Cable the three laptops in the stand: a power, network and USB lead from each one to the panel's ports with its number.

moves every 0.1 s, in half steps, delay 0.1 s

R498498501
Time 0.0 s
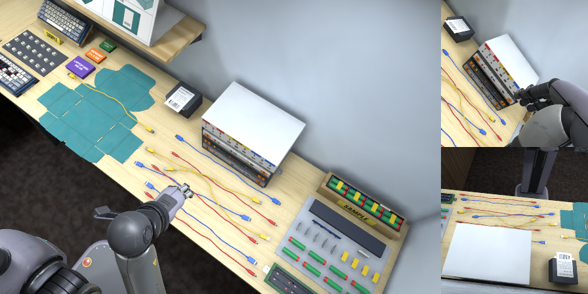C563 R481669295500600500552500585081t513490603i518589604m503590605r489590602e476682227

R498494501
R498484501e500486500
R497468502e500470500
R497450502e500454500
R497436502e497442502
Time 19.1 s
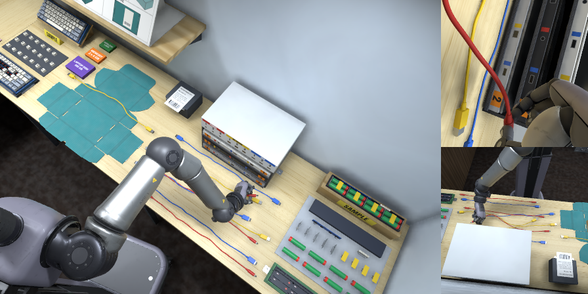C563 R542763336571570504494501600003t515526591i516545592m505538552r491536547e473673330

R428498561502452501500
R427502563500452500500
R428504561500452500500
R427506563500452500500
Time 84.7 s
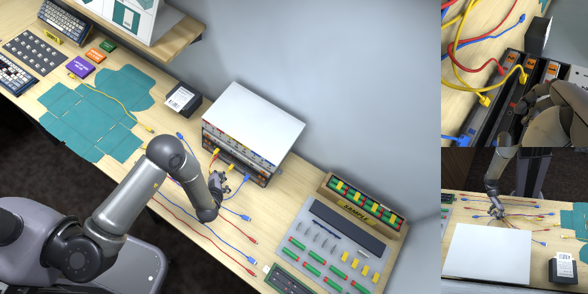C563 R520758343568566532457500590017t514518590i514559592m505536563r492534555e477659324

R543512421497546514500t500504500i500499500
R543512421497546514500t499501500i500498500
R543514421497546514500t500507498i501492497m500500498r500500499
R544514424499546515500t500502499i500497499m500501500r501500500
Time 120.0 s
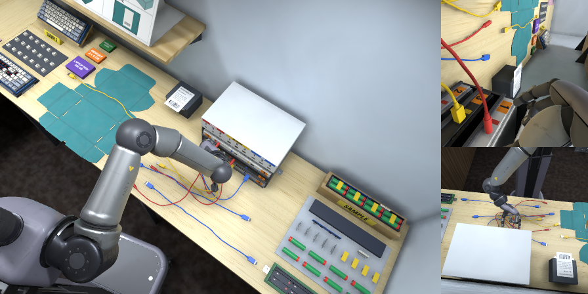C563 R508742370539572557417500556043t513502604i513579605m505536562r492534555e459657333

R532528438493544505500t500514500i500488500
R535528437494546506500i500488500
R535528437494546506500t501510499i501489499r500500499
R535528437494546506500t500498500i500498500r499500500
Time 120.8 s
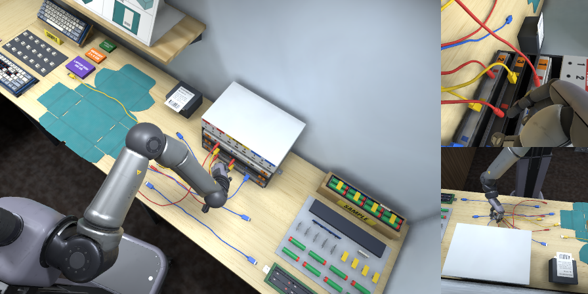C563 R521753348556579525458501591008t513524603i514553604m505536561r491534555e465659331

R536528438498544508500m500500502r500500501
R536530438498544508500t499491502
R536530438498546508500
R535532440498546508500
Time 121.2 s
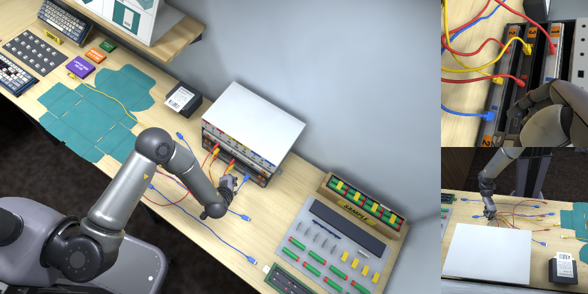C563 R527758337556582510483500599014t513521604i513558605m506536562r492534555e470661329

R536532442500546509500
R536534442500546509500
R533536443501544507500
R532538445502544508500
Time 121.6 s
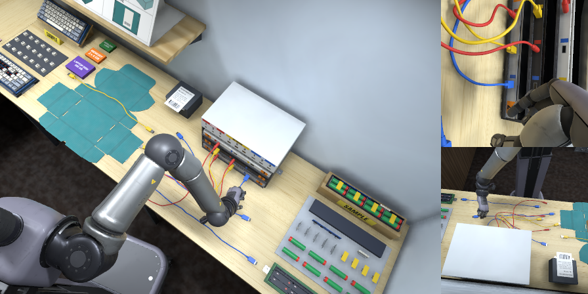C563 R533764326552585495509500600015t512520604i513559605m506536563r492534555e475664327

R530538450502542508500
R525534459502536505500
R519528469502528505500
R509518480501516503500
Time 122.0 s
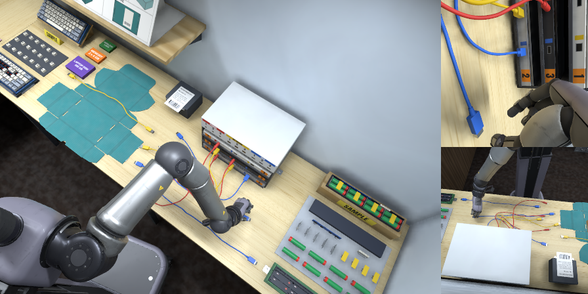C563 R538770318546587485531500595015t512520604i513559605m506536563r492534555e481668324

hold
hold
R498498499
hold
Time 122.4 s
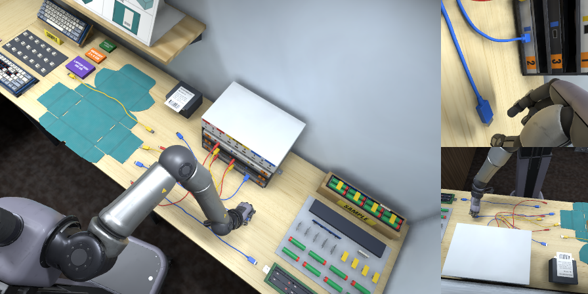C563 R540773315543588481540500592015t512520604i513559605m506536563r492534555e482670323

hold
R491506509498502492500
R481514517494502485500
R476520519493502485500
R478520515493502487500
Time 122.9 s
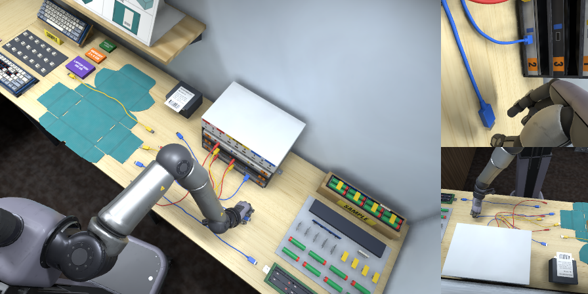C563 R539774317547586479540500591015t512520604i513559605m506536563r492534555e480672325

R485520510496502491500
R493520505
R496520503
R496520500
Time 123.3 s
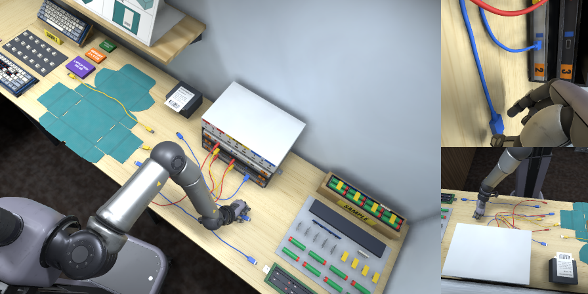C563 R537778318551583476541500591015t512520604i513559605m506536563r492534555e476677329

hold
R498506499
Rt500502500
Rt501509498i501492499m500500498r500500499
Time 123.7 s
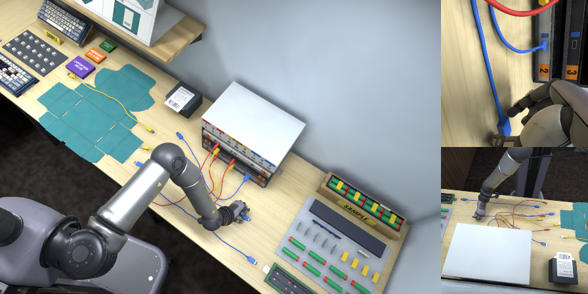C563 R537780318551583476541500591015t512520604i513559605m506536563r492534555e476679329

Rt502517496i502486497m500500497r500500497
Rt502518495i502483495
Rt502516494i503483494m500500497
Rt502515495i503483494m500500497r500500498
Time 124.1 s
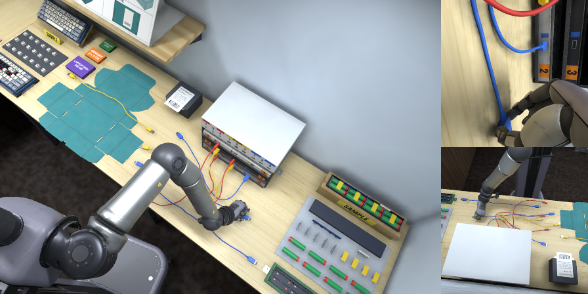C563 R537780318551583477541500591003t513529603i513553604m506536560r492534553e476679329

Ri503482494r500500498
Rt502515494m500500497r500500498
R496498498t502517494i503481493r500500498
R496490498m500500497r500500498
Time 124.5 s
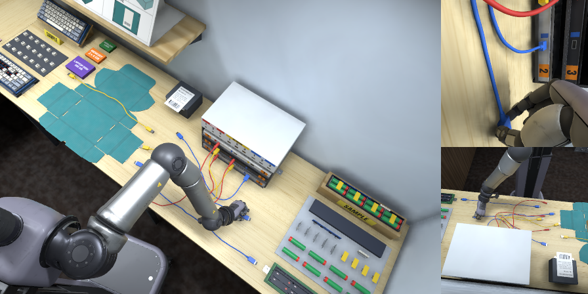C563 R537780318551583477541500591002t513529603i513552604m506536556r492534550e476679329

R498478499
R497466501
R497458505500494500500t502512496i499488496m500501498r500501498
R497458510500484500500t502506498i498493498
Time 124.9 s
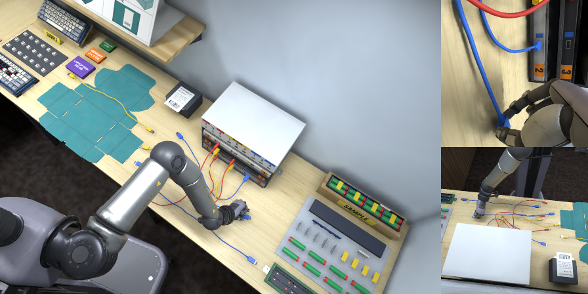C563 R537777318551583476541500591002t512529603i517552605m506536554r492534549e475677329

R496462516500472500500i498493498
R496466523500462500500m500501499r500501499
R495468527500456500500m500501500e502486496
R495468529500454500500e502488496
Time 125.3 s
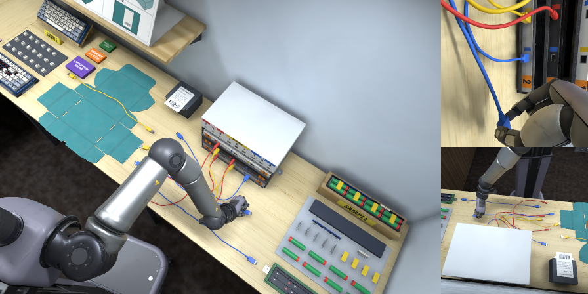C563 R536770322554583485526500597004t513529603i513553605m506538552r492535547e475671328

R494470528500454500500e506490494
R494470531500454500500
R495472529500454500500
R495472529500452500500
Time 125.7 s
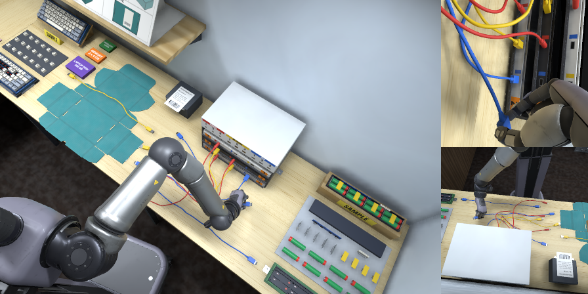C563 R536766327556583500499501600004t513529603i513553605m506538553r492536547e476669328

R495474529500452500500
R497474530500452500500
R497476530500454500500
R497476530500454500500
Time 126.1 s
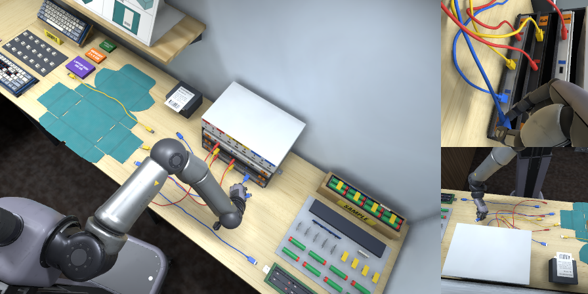C563 R536761333554583515472501596004t514529603i513553605m506538553r492536547e477668327

R496476532500454500500
R496476532500454500500
R497476530500454500500
R497476530500454500500
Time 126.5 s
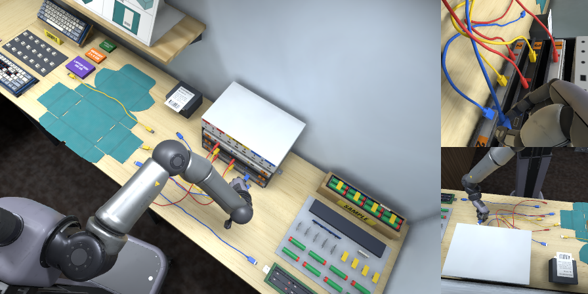C563 R535758339548583529447501585004t514529603i513553605m506538553r492536547e478669326

R497478530500454500500
R497478530500454500500
R497480526500460500500t499507498i501491497r500501500
R497482521500466500500
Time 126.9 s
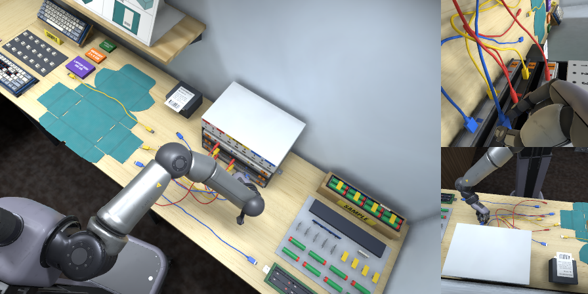C563 R535755344540583539429501571004t514529603i513553605m506538553r492536547e480671325

R499488515502476501500
hold
R498496504
hold
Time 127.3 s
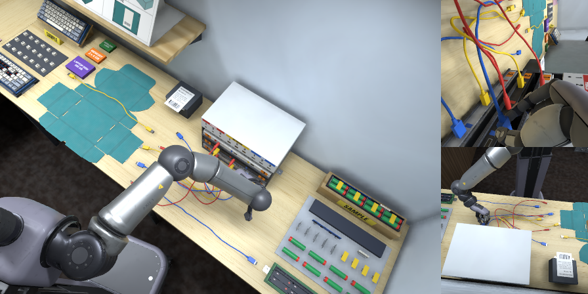C563 R535753347533583545419500558004t513528604i513552605m506538553r492537547e481672324

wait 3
R498498499498500499500
R497502501
R502522505496500500500
R505542512493500501500
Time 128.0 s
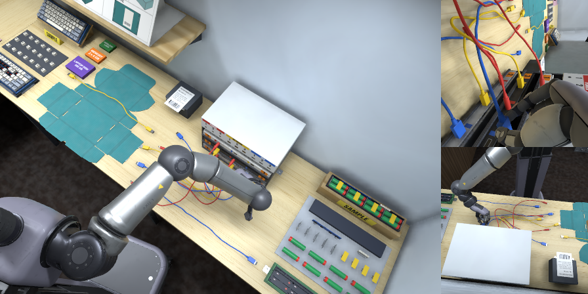C563 R535753347533583545418500558004t513528604i513552605m506538553r492537547e481672324

R508552514492500502500
R509548516493500501500
R510532515
R507516515
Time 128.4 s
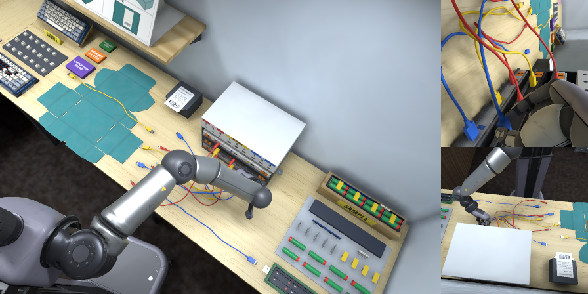C563 R536761349532585542418502558004t513528604i513552605m506538553r492537547e483679324

R505504512
hold
hold
hold
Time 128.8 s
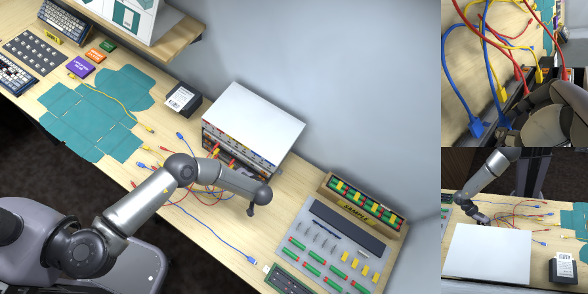C563 R537763351532585541418503558004t513528604i513552605m506538553r492537547e484681323

hold
R499492497
R500488496
hold
R499492497
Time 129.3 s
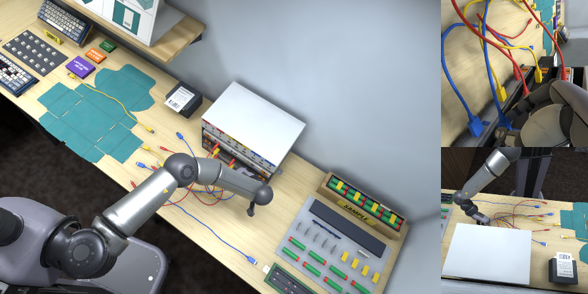C563 R538762351532585541418503558004t513528604i513552605m506538553r492537547e484681323

hold
hold
hold
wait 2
R498496504
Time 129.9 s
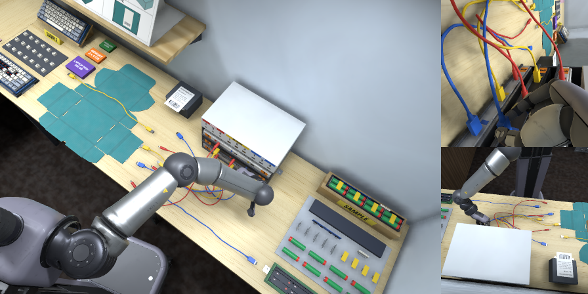C563 R538761351532585541418503558004t513528604i513552605m506538553r492537547e484680323

R501496507
R502496508
R502498505
R502498505
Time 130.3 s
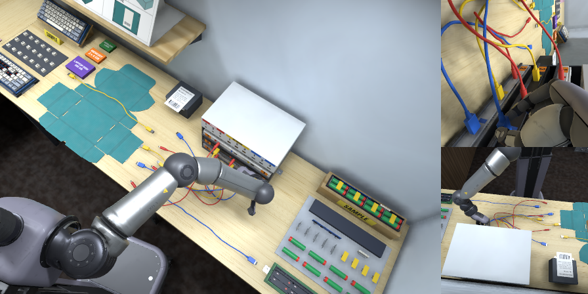C563 R538761352532585541418503558004t513528604i513552605m506538553r492537547e484681323

R502498505
R503500506t500510497
Rt500509498i501493498
R503500504t500511497i502490497
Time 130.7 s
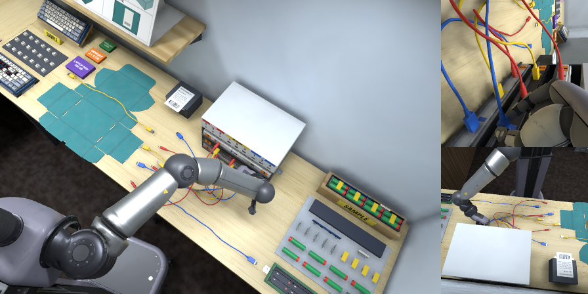C563 R539761353532585541418503558004t513529604i513552605m506538553r492537547e484681323

Rt500512496i502487496
Rt500514495i502485495
Rt500516494i503483494
Rt500518493i503481493
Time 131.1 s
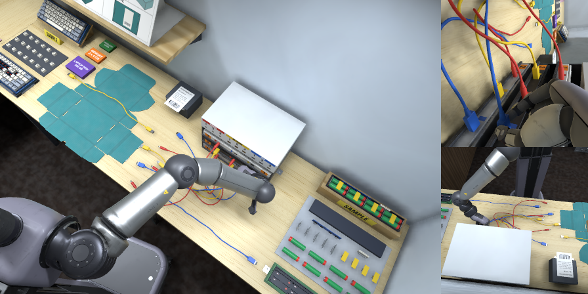C563 R539761353532585541418503558003t514530604i513553605m506538553r492537547e484681322

Rt501519492i504480492
hold
hold
hold
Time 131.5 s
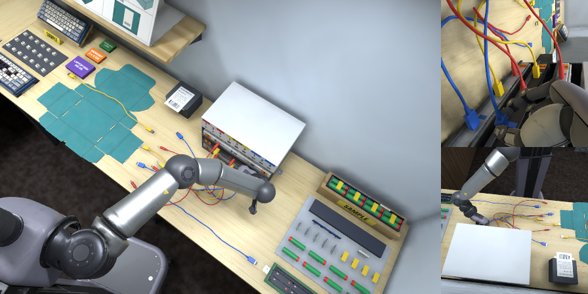C563 R540761353532585541419503558002t514530604i522551605m506538553r492537547e484681322

hold
Rt507517493i493482492
hold
Rt510517492i493481490
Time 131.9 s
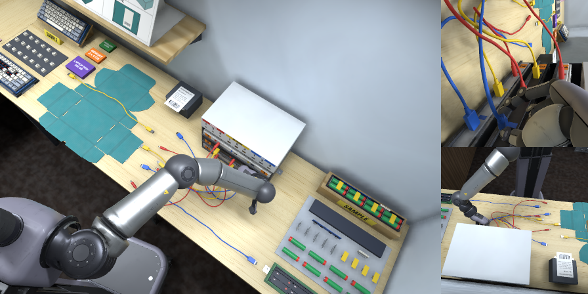C563 R539761353532585541419503558000t508532602i524549605m506538553r492537547e484681322

R497500501508500493500t512527486i496472483
R497502501520500484500t513528484i498470481
R501502503531500476500t513530483i502470482
R504504502538498473500i504471484
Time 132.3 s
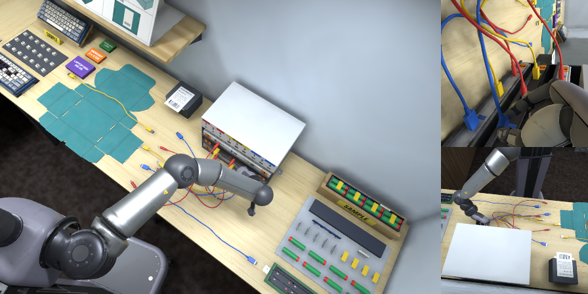C563 R539761353535583544419503558002t511530603i515551605m506538553r492537547e484681323

R505506498538498473500t506532482i506472485
R505504498538498473500
R507504499534500475500t501530483i506472484
R508504502529500480500
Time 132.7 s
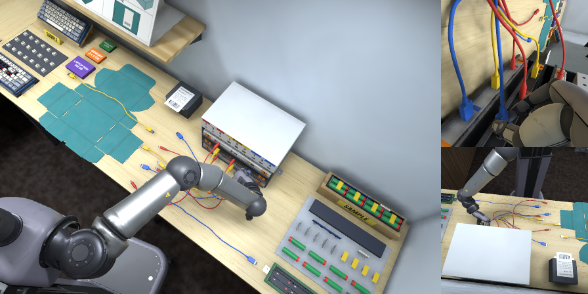C563 R539762354546563563418503557001t521531603i513552605m506538553r492537547e486681321

R511502506521500486500t499527485i507469483
R511500508
R512498511505500496500t497525486
R510502508501498498500t497518490
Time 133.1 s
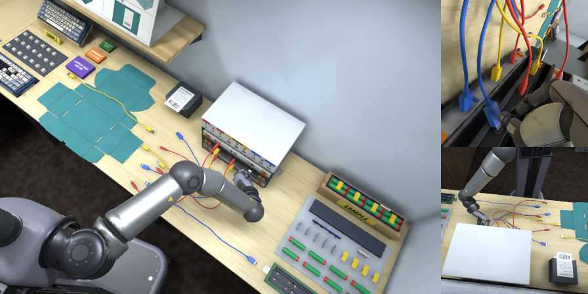C563 R541762354550552569418503557000t522543598i515541601m506538553r492537547e487684319

Ri503484490
R499498502t489487509i497512508m500498510r500497509
hold
Ri498508505
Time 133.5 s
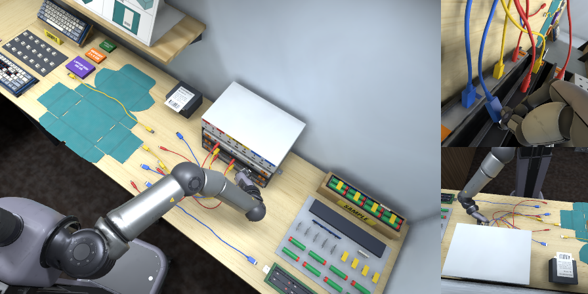C563 R542762355549552570417503556000t523546599i515539602m506536557r492535550e488685319

R499500502t490491504i500500501
R501502503t491494503
Rt492498500i501492497m500501499
Rt495511493i504480490m500500498r500500498
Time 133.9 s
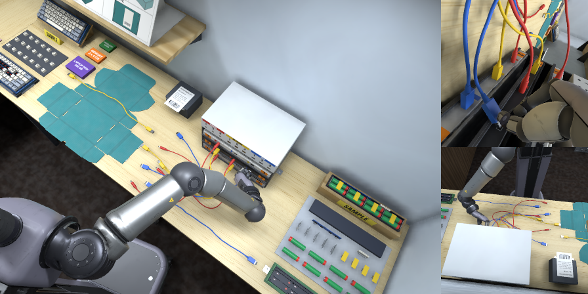C563 R541761355549552570417503556000t522543602i514543605m506536563r492534555e488684319

Rt497522484i507470480m500500497
Rt496521486i506473482r500500497
R498498499t494514492i504481488m500500497
R496494498t493509496i502488494m500500497r500500498
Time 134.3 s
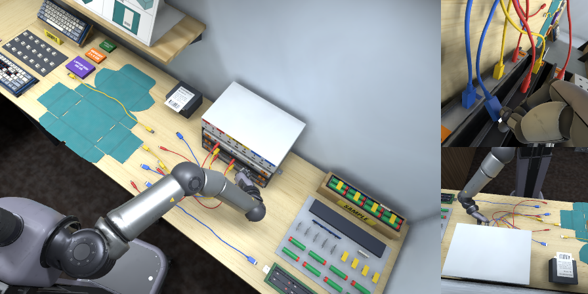C563 R542762355549552570417503556000t524547598i516534601m506536560r492534553e488685319

R497492496t492507497i502490495r500500498
R497492496t494506498i502490495m500500498r500500498
R497494496t493500500i501496498m499500500r500500499
R497496496t490487504i499511502m500500503r500500502
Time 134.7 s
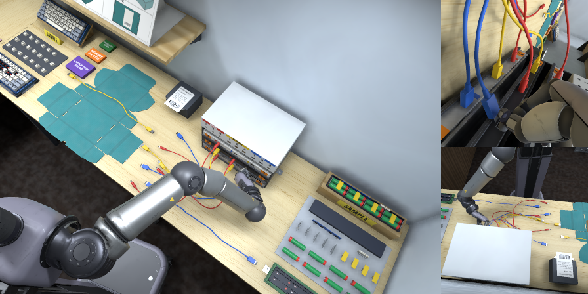C563 R542761355550552570417503556000t524545600i515535602m506536557r492534551e488684319

R496496498t490476504i497522503m500500505r500500505
Rt490475504i496524504m500500505
Rt491478503
hold
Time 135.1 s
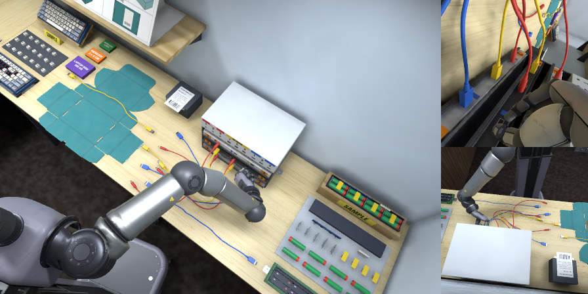C563 R541761354550552570417503556008t516525604i513555606m505536562r492534555e488684319

Rt498497500
hold
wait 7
R500504491494506506500
R503510486487514511500
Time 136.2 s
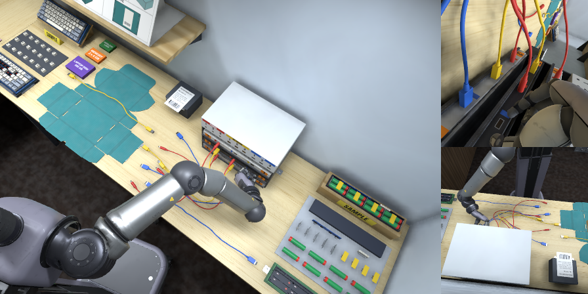C563 R541761354550552570417503556016t513519604i512559606m505536562r492534556e488683319

R505516478480522516500
R506520472478528520500
R508524468476532523500
R509526466475532525500
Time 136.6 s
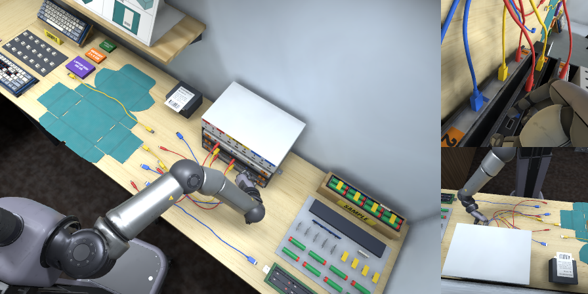C563 R543764351552562559424502564016t513519604i512559606m505536562r492534556e487682319

R511526467476532528500
R512524470477532529500
R513522475479534530500
R513520480482532529500
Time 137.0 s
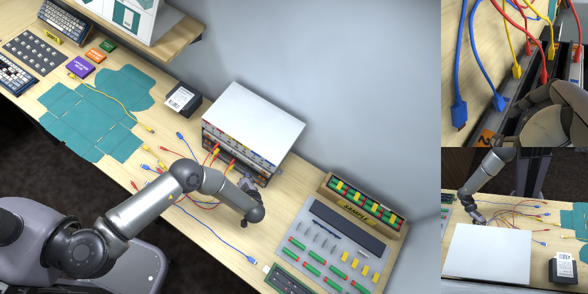C563 R545769345550577540437501577016t513519604i512559606m505536562r492534556e487682320

R512516486484528525500
R510512490488522521500
hold
R502502496497506505500
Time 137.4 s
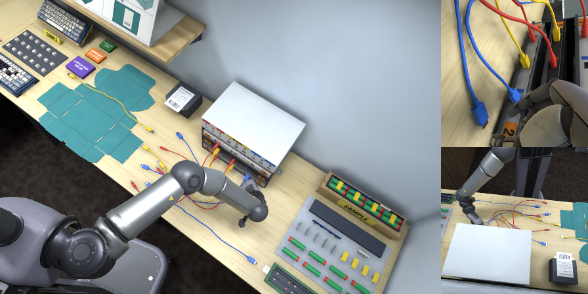C563 R547772342543587524450500587016t513519604i512559606m505536562r492534556e488684319

hold
hold
hold
R487506495504500493500
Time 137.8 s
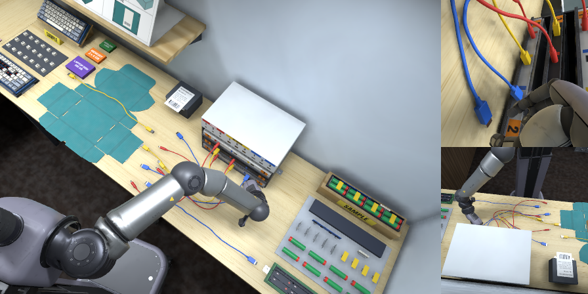C563 R547773341541588522453500588016t513519604i512559606m505536562r492534556e488684319

R475512491507500488500
R471516491509500484500
R475518491506498485500
R482518495
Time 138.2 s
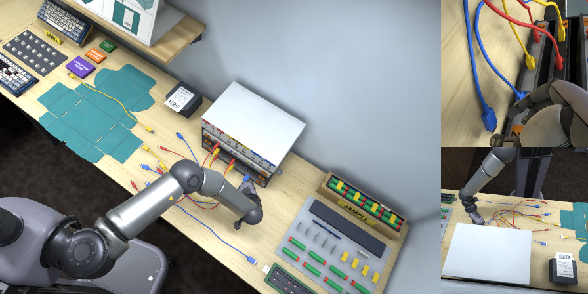C563 R544775340547585525453500588016t513519604i512559606m505536562r492534556e487684320

R490520497
R495520497501500498500
R496520498
hold
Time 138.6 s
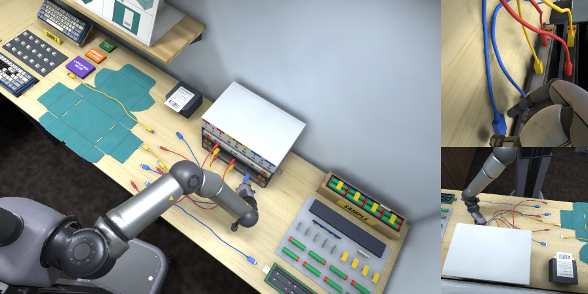C563 R543779340549583526452501588016t513519604i512559606m505536562r492534556e487685320

R497506501
hold
Rt500501501
Ri500500499
hold
Rt500506500i500492500
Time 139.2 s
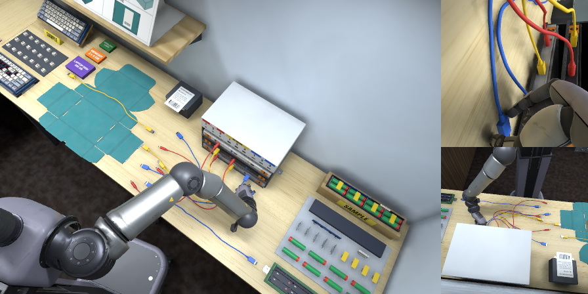C563 R543780340549583526452500588016t512519605i512559606m505536562r492534556e487687319

Ri500494501
Rt501507500i500494500
Rt500506500i501490499
Rt500505500i501489499
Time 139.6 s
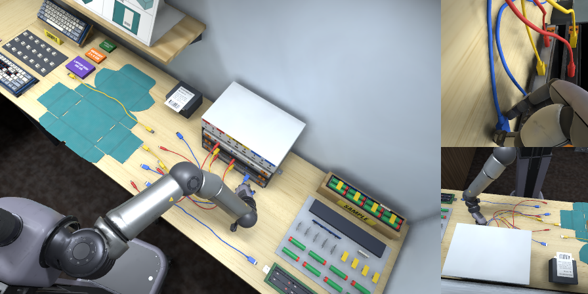C563 R543780340549583527452500588008t512525605i512555607m505536562r492534556e487687319

Rt500506500
Rt501505498i502491497
Rt502514495i503484493m500500498r500500498
Rt503521491i505476489m500500497
